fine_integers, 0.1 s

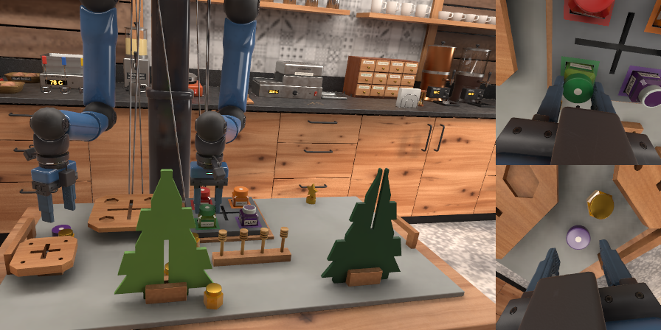R 431 -287 79, 0 0 -100, 87 -50 0, 62. L 453 81 86, 0 0 -100, 5 100 0, 43. Base. Camera 1350 -46 541, -91 23 -34, 22 97 8
43141,-28716,7883,-27199,-15696,-70,6206,45317,8104,8638,-823,-31393,8,4306,0,0,0

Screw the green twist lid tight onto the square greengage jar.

43169,-28724,7864,-27197,-15695,-67,6206,45344,8067,8548,-1201,-31379,5,3356,-10,0,0
